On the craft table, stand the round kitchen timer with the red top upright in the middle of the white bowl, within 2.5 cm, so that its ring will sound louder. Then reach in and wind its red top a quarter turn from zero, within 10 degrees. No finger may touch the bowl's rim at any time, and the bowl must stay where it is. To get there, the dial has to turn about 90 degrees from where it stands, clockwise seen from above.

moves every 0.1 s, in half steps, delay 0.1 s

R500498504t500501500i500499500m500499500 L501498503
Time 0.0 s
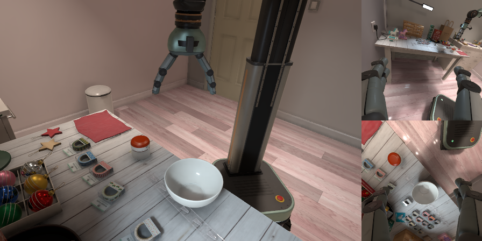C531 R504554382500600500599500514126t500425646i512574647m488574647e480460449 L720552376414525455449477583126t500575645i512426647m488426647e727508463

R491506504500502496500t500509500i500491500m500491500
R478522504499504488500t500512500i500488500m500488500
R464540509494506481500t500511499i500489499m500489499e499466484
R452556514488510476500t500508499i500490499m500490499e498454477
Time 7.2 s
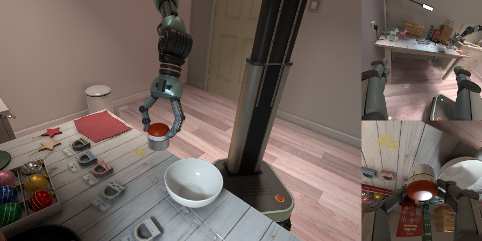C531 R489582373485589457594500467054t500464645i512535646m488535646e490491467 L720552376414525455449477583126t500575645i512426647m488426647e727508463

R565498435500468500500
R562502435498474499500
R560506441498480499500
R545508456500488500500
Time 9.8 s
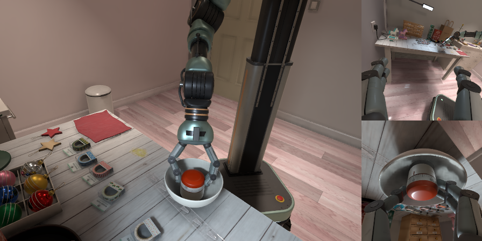C531 R511602349498589455600500496054t500464645i512535646m488535646e520518449 L720552376414525455449477583126t500575645i512426647m488426647e727508463

Rt500499500i500501500m500501500
R501498503t500498500i500502500m500502500
Rt500497500i500503500m500503500
Rt500497500i500504500m500504500
Rt500496500i500504500m500504500
hold
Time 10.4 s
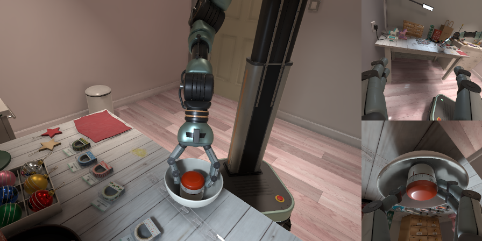C531 R511603349498589454600500496061t500460646i512539647m488539647e521518448 L721552376414525455449477583126t500575645i512426647m488426647e727508463

Ri500501500
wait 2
R497484501500498500500
R497472501501494498500t500504500i500496500m500496500
R498466499501486494500t500512500i500488500m500488500
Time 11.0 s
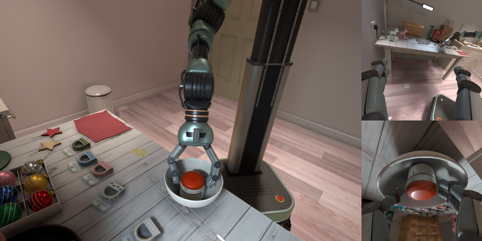C531 R511603349498589455600500496067t500457646i512541647m488541647e520518448 L721552376414525455449477583126t500575645i512426647m488426647e727508463

R498470499502478492500t500512500i500488500m500488500
R496480498502476492500t500504500i500498500m500497500
R498492499504476493500t500507498i500494499m500494499
R498496499504476493500t500504500i500496500m500496500
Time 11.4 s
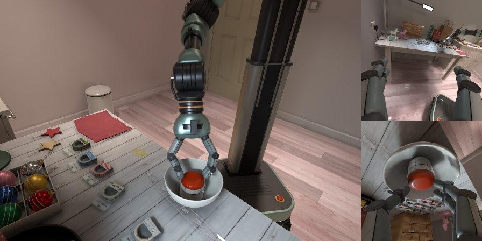C531 R511596349509589456599495510046t500468646i512531647m488531647e515515448 L720552376414525455449477583126t500575645i512426647m488426647e727508463

R498498499502478492500t500507499i500494499m500494499
R498498499501482494500t500516496i500488497m500487497
R498498499502486496500t500503500i500497500m500497500
Rt500495501i500502501m500503501
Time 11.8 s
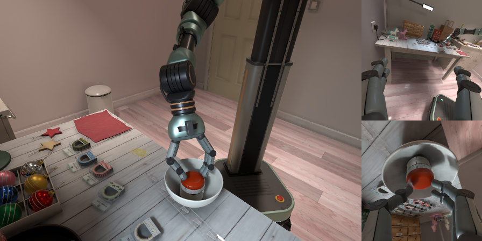C531 R511596348520590460596490526030t500477644i512524645m488524645e514513443 L720552376414525455449477583126t500575645i512426647m488426647e727508463

hold
Rt500495501
hold
hold
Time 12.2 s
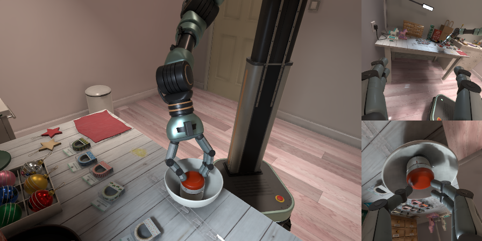C531 R510596348522590462595489529036t500473645i512525646m488526646e514512442 L720552376414525455449477583126t500575645i512426647m488426647e727508463

R501504503498500499500
R500512504
R497520505
R495524506503500499500
R493534510i500498500
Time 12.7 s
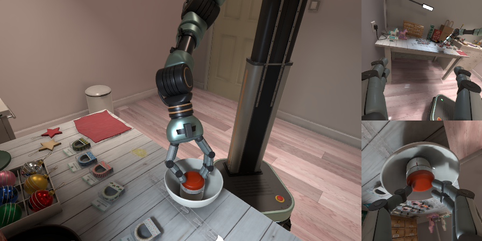C531 R510598348523589461595489529038t500472645i512528646m488527646e515513441 L721552376414525455449477583126t500575645i512426647m488426647e727508463

R494542512t500501501m500498500
R494548515505502498500t500503500i500493499m500496499
R494552515508502497500
R495554518
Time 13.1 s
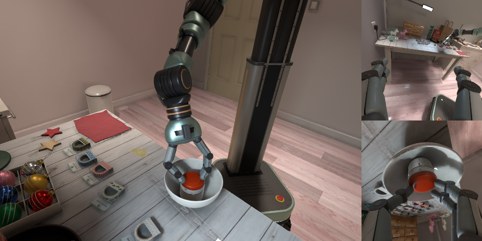C531 R509599348523589460595489530037t500475644i512533646m488526646e516512438 L721552377414524454449477583126t500575645i512426647m488426647e727508463

R499554520507502499500
R499554520507510499500
R499554520507518499500
R500554522507528499500
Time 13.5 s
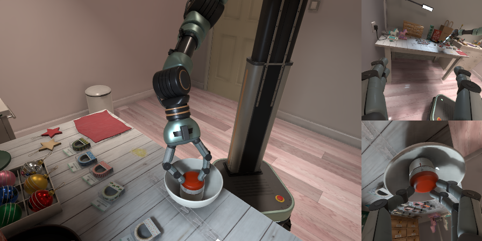C531 R509599348522589460596488527035t500478642i512536645m488523645e517512438 L721552377414524454449478583126t500575645i512426647m488426647e727508463

R498554521507536499500
R498554521509540500500t500500501
R497554523508540502500t500501501i500487500m500498500
R497554523506540501500t500502501i500486500m500497500
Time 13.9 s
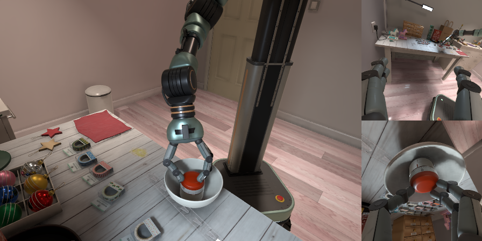C531 R508599348514589456599488507035t500478642i512536645m488524645e517514443 L721552377414524454449478583126t500575645i512426647m488426647e727508463

R497554523509540500500
R495554522509540500500t500504501i500485500m500496500
R496554521508540502500t500504500i500484499m500495499
R498554521508540502500
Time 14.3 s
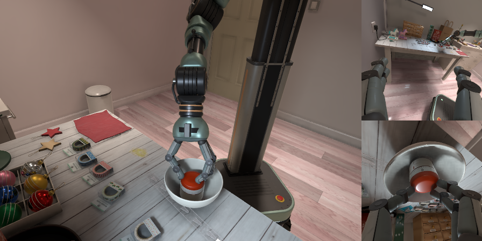C531 R508599349500589454596487475035t500478642i512537645m488524646e518516447 L721552377414524454449478583126t500575645i512426647m488426647e727508463

R496554521509542500500t500506500i500482499m500493499
R496554521509542500500
R496554521509540500500t500507499i500481498m500492498
R496554521509542500500
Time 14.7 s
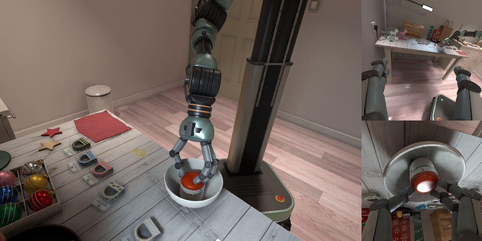C531 R508599349489589455587487452035t500479642i512537645m488524646e522518448 L721552377414524454449478583126t500575645i512426647m488426647e727508463

R496554521509542500500t500509498i500479498m500490498
R496554521512542499500
R496554521512542499500t500510497i500478497m500489497
R496554521509542500500
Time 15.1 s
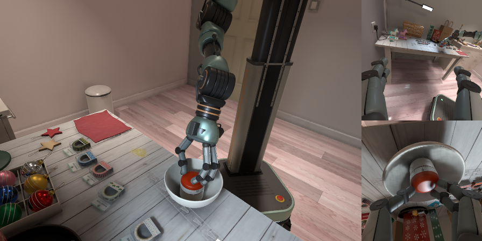C531 R509599350477589460570487430035t500479642i512537646m488525646e527520446 L721552377414524454449478583126t500575645i512426647m488426647e727508463

R496554521509542500500t500511497i500477497m500488497
R497554519512542499500t500512497i500476497m500487497
R497554519512540499500t500513497i500475497m500486497
R496554521510534498500
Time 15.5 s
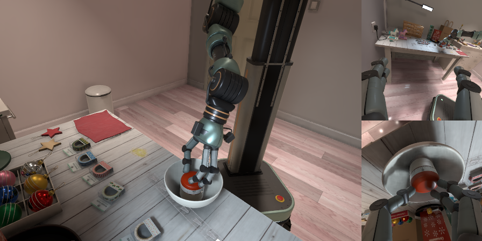C531 R509599351466589470544487411035t500479642i512537645m488525646e532521442 L721552378414524454449478583126t500575645i512426647m488426647e727508463

R494554520510526498500
R494554520510516498500t500512497i500476497m500487497
hold
hold
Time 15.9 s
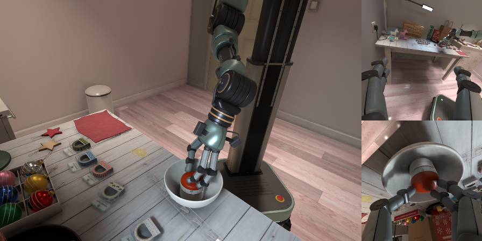C531 R510599351461589476528486405035t500479642i512537646m488525646e534521438 L721552377414524454449478583126t500575645i512426647m488426647e727508463

R495540513t500511498i500477497m500488497
R496528507509504500500t500510498
R498516499
R500504496504502500500t500510497i500479497m500492498
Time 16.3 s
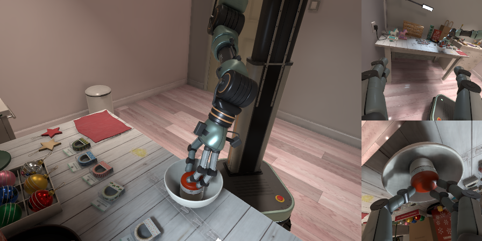C531 R510599351461589477527487404034t500478643i512536646m488522645e535521438 L721552377414524454449477583126t500575645i512426647m488426647e727508463

R499494493500500500500t500506498i500483498m500501500
R498484495t500504499i500487498m500505501
R498466499499498502500t500498500i500493499m500510502
R499452506499494502500t500494501i500499500m500510502
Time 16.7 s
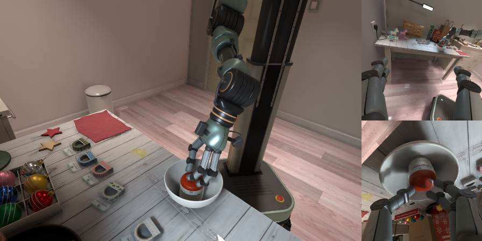C531 R510597349461589478527489404026t500479643i512528646m488517644e535521438 L721552376414525455449477583126t500575645i512426647m488426647e727508463

R497446514501484507500t500481502i500514501m500519502
R494446521501474512500t500475502i500522501m500524501
R493456530501470512500t500472501i500527501m500528501
R491466536501470512500t500473500i500526500m500528500
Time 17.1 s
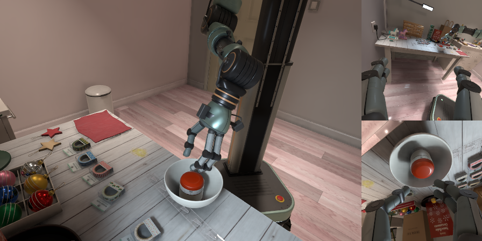C531 R510586351459587474538490408056t500463645i512536646m488536646e530521445 L721552376414525455449477583126t500575645i512426647m488426647e727508463

R491472540500470513500t500473500i500527500m500523501
R490474542498470513500i500521499m500517500
R490476546501468512500t500490500m500511499
R490478546501470512500t500495500m500507499
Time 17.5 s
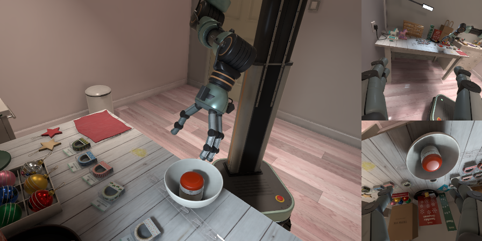C531 R508579358458584465557494418116t500432646i512566647m488565648e521519459 L721552376414525455449477583126t500575645i512426647m488426647e727508463

R489480548500478509500i500501500
R489482544500486504500
R493490528
R497496510
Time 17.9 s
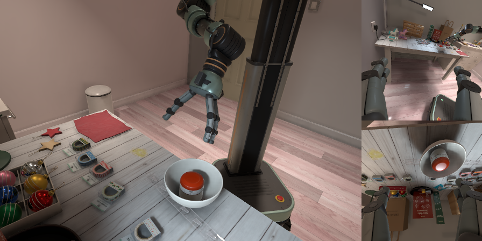C531 R506574369460581457573499432126t500425646i512574646m488574646e509512470 L721552376414525455449477583126t500575645i512426647m488426647e727508463

R500498500500500500500
R500500500
hold
hold
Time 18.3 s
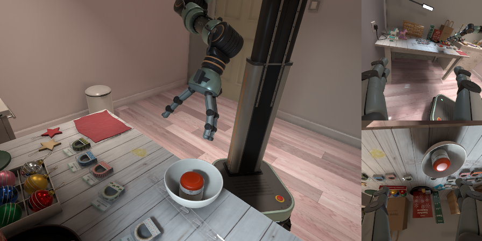C531 R506574370460581457573499432126t500425646i512574646m488574646e508511471 L721552376414525455449477583126t500575645i512426647m488426647e727508463

hold
hold
hold
hold
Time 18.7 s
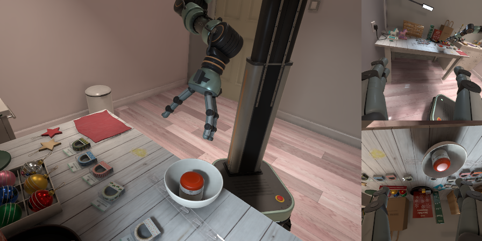C531 R506574370460581457573499432126t500425646i512574646m488574646e508511471 L720552376414525455449477583126t500575645i512426647m488426647e727508463

hold
hold
hold
hold
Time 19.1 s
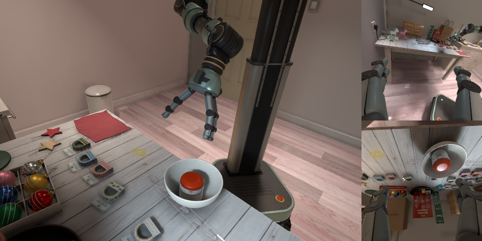C531 R506574370460581457573500432126t500425646i512574646m488574646e508511471 L721552376414525455449477583126t500575645i512426647m488426647e727508463

hold
hold
hold
hold
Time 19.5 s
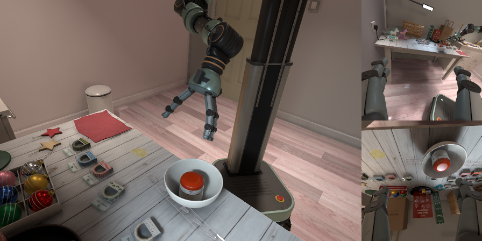C531 R506574370460581457573500432126t500425646i512574646m488574646e508511471 L721552376414525455449477583126t500575645i512426647m488426647e727508463

done
